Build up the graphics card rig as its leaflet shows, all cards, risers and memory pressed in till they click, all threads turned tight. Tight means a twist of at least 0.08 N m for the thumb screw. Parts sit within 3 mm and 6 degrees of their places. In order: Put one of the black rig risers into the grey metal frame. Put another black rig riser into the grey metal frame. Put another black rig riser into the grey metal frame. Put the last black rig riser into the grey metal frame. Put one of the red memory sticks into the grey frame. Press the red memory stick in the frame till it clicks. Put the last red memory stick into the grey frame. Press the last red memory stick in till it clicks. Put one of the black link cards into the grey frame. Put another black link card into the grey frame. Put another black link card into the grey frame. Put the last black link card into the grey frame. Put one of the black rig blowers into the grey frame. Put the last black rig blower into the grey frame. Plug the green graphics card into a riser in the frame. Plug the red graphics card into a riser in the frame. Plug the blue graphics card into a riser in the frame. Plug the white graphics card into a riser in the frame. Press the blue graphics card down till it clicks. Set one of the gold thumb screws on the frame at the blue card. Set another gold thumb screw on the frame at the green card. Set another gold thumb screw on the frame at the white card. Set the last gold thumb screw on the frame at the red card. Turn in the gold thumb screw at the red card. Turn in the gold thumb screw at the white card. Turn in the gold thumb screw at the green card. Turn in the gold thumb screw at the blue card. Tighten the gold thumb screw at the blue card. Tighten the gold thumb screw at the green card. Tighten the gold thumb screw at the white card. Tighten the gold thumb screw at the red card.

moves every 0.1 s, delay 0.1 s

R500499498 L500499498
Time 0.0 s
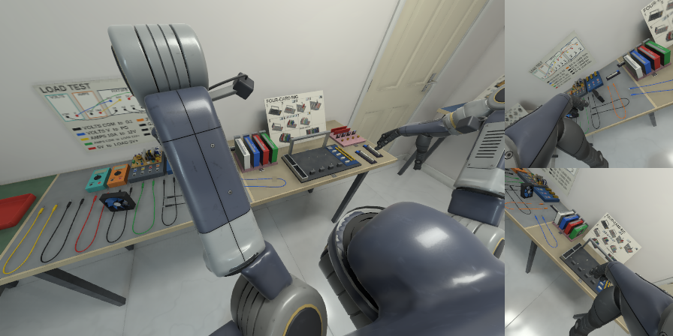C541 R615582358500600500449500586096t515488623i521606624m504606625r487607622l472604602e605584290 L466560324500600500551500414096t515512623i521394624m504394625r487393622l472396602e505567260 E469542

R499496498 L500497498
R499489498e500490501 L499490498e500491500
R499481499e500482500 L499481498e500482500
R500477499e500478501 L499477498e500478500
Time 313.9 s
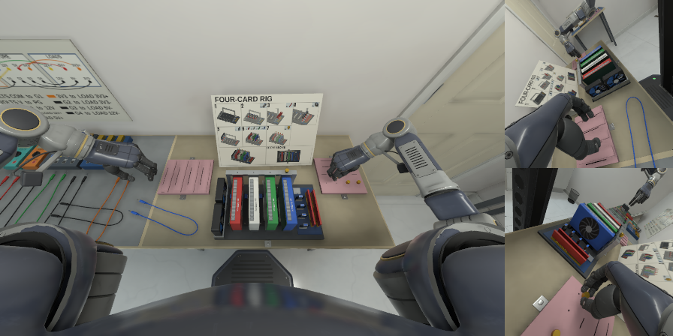C557 R579641333500600500402500482006t515536624i524557625m506556625r490540560l479540554e613594266 L415609314500600500402500483039t515480624i523427625m507426625r490460566l479461559e371553238 E500557

R456472496t501509497l500501498
R455472496r500501498l500501498e498496512
R456471497r500501498e498493516
R456471496i498494498l500501499e496492519
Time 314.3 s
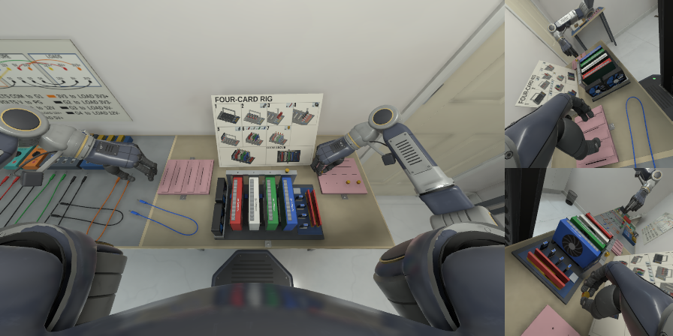C557 R560629332500600500402500482006t515536624i524557625m506557625r490541557l478541552e612593270 L415609314500600500402500483039t515480624i523427625m507426625r490460566l479461559e371553238 E500557

R456472496t501510497m500496498r500501499e494492522
R455475496r500502499e491492525
R453477496i499493498m500495498e488492527
R452479496e486491529
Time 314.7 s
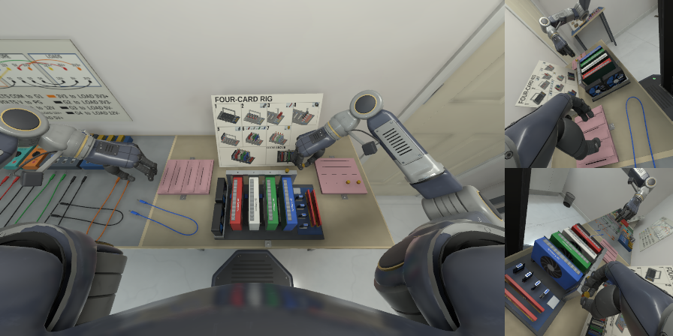C557 R539617331500600500402500482006t515536624i524557625m506557625r490543556l478542551e610589280 L415609314500600500402500483039t515480624i523427625m507426625r490460566l479461559e371553238 E500557

R453484496e483492529
R457496496t501511497e482497524
R464508497
R478518497
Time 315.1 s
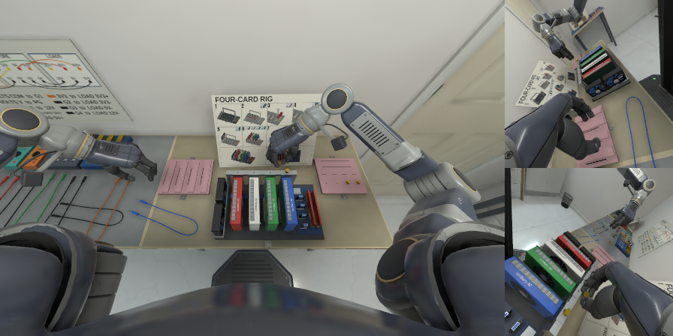C557 R519613329500600500402500482006t515536624i524556626m506556625r490543556l478542551e603585292 L415609314500600500402500483039t515480624i523427625m507426625r490460566l479461559e372553238 E500557

R491522498
R498514499
R500504499
hold
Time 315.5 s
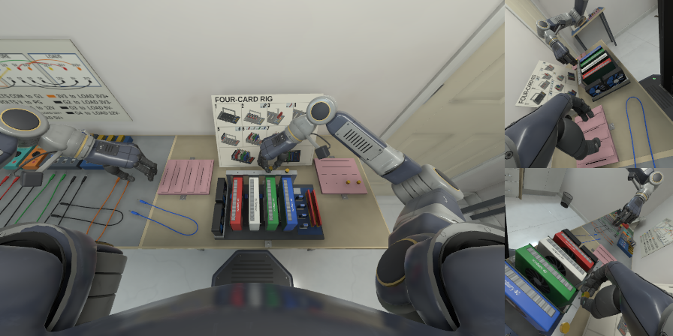C557 R515620329500600500402500482006t515536624i524556626m506556625r490543556l478542551e599589293 L415609314500600500402500483039t515480624i523427625m507426625r490460566l479461559e371553238 E500557

R501499499501500500500
hold
R501500499
R501502499
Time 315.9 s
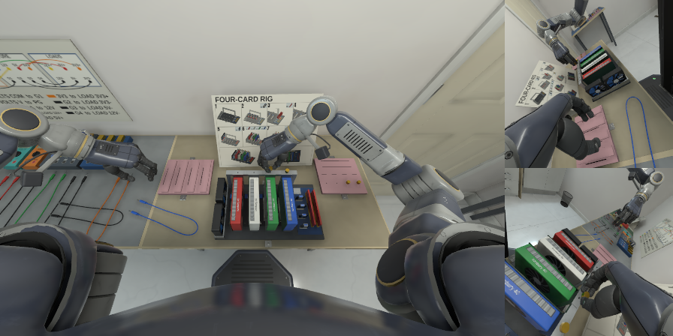C557 R515620329500600500402500482006t515536624i524556626m506556625r490543556l478542551e599590293 L415609314500600500402500483039t515480624i523427625m507426625r490460566l479461559e371553238 E500557

R502503499
R502503499
R501503499
R501502499
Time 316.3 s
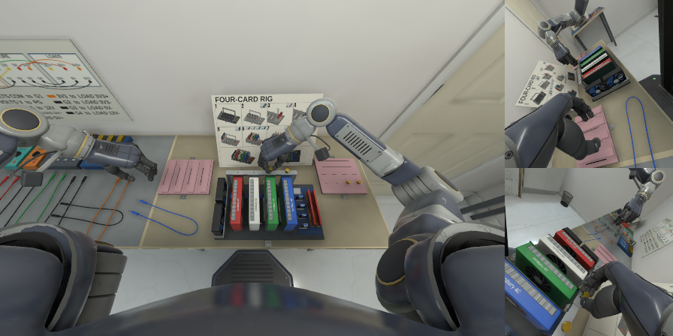C557 R515621329500600500402500482006t515536624i524556626m506556625r490543556l478542551e599590293 L415609314500600500402500483039t515480624i523427625m507426625r490460566l479461559e371553238 E500557

R501502499
R501504499
R501505499500504500500
R501504499500523500500e509505486
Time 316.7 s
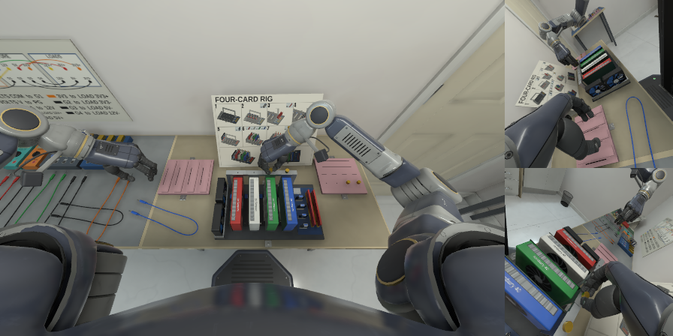C557 R515623329500600500401500483006t515536624i524556626m506556625r490543556l478542551e599591292 L415609314500600500402500483039t515480624i523427625m507426625r490460566l479461559e371553238 E500557

R501501499500542500500
R501500499500549500500
R501501499500550500500
R501501500500550500500
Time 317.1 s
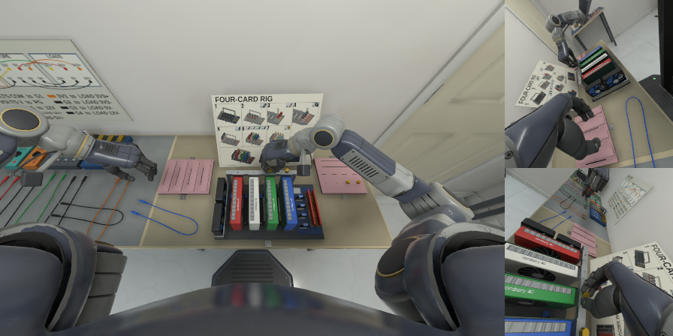C557 R515623329501600500410501543005t515537624i524557626m506556625r490543556l478542551e603594285 L415609314500600500402500483039t515480624i523427625m507426625r490460566l479461559e371553239 E500557

R500500500501549500500
R501500500501533500500
R501500500501513500500
hold
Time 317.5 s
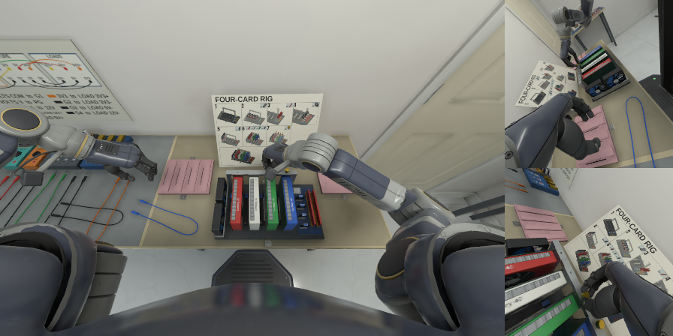C557 R515623329500600500448500585005t515536624i524556626m506556625r490543556l478542551e599601284 L415609314500600500402500483039t515480624i523427625m507426625r490460566l479461559e372553239 E500557

Rt503511496m500497498
Rt502510497i498495498m500497499
Rt501504499i499498499m500499500
R501499500t499500500i500501500m500501500
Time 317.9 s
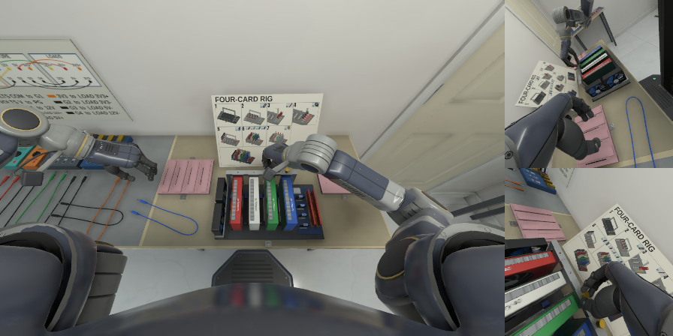C557 R515623329500600501448499586006t516536624i524556625m506556625r490543556l478542551e599601284 L415609314500600500402500483039t515480624i523427625m507426625r490460566l479461559e371553239 E500557

Rt500498500i500502500m500502500
R501498500t500497500i500503500m500503500
R502491499t500496500i500504500m500504500
R504482497499498500500t500493500i500508500m500508500r500498504l501498502
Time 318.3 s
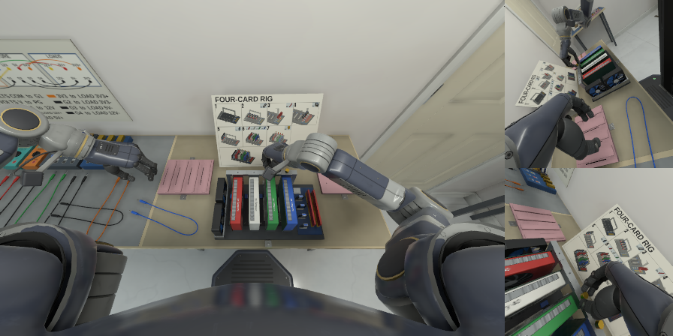C557 R515622329500600501448500586012t515532625i524559626m506558625r490543556l478542551e599601284 L415609314500600500402500483039t515480624i523427625m507426625r490460566l479461559e371553238 E500557

R514480492499494500500t500495500m500507500l500499503
R526482486500489500500r500498507l501498506
R537491483500486500500e529495460
R543501483500483500500l500500502e528498447
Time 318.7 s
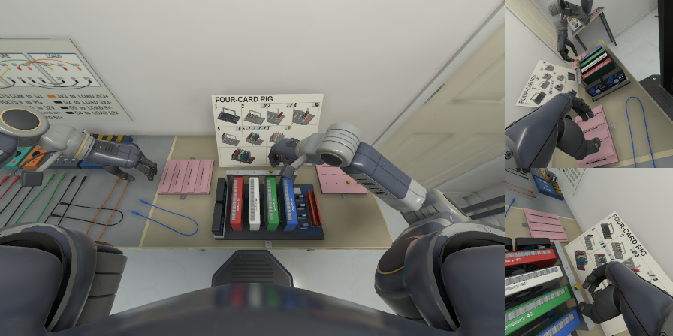C557 R523615325500600500438500579024t515527625i524566626m506566625r490541561l479540556e604597281 L415609314500600500402500483039t515480624i523427625m507426625r490460566l479461559e372553238 E500557

R545508485500482500500r500500502l500500502
R545512488500482500500r500500502
R544515492499481500500
R544516495499481500500r500500502l500500501
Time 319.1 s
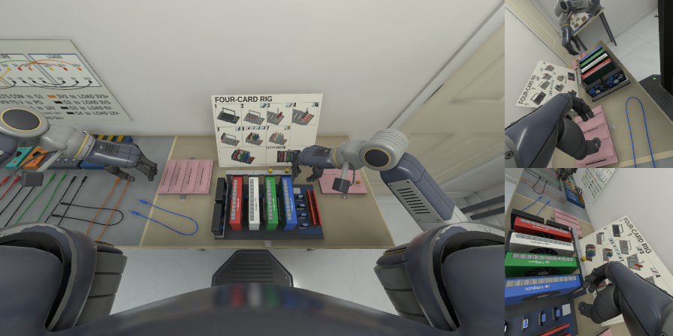C557 R542619320500600501420500560025t515527625i524566626m506566625r490541565l479539558e613598257 L415609314500600500402500483039t515480624i523427625m507426625r490460566l479461559e371553239 E500557

R544516498500481500500l500500501
R545516501500481500500
R545517504500482499500
R545517507500482499500e506490506
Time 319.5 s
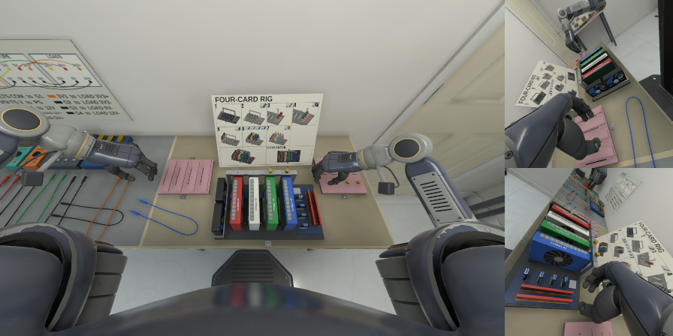C557 R562626320500600500406500535025t515527625i524566626m506566625r490541566l478539559e614598246 L415609314500600500402500483039t515480624i523427625m507426625r490460566l479461559e371553239 E500557

R544516511500481499500e507488514
R544516514501481499500e506488521
R542517516501482500500e505488525
R541517517500483500500
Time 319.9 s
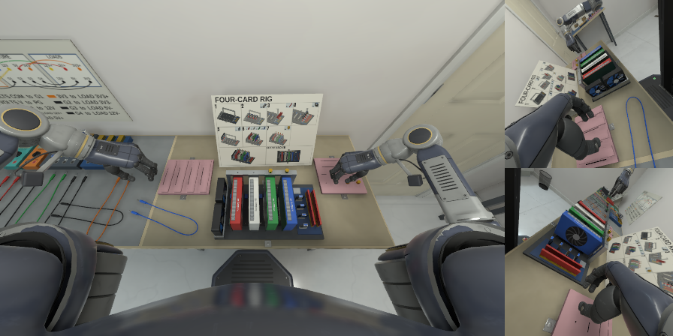C557 R582634325500600500400500507025t515527625i524566626m506566625r490541566l478539559e616593251 L415609314500600500402500483039t515480624i523427625m507426625r490460566l479461559e371553239 E500557

R537517517500485499500
R531519517500487499500
R521522512500491499500
R511523505501496499500
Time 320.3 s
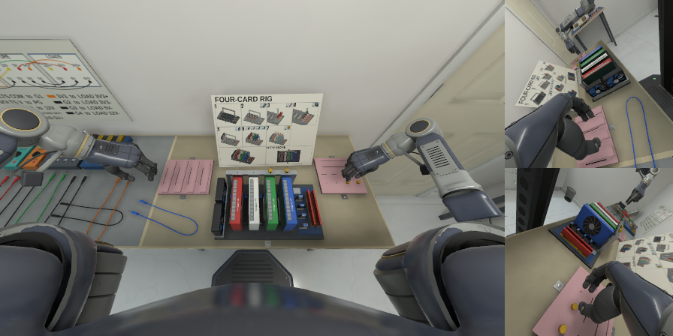C557 R597642333499600500401499486025t515527625i524566626m506566625r490541566l478539559e616589264 L415609314500600500402500483039t515480624i523427625m507426625r490460566l479461559e371553238 E500557

R504516501501498499500
hold
R500500499
hold
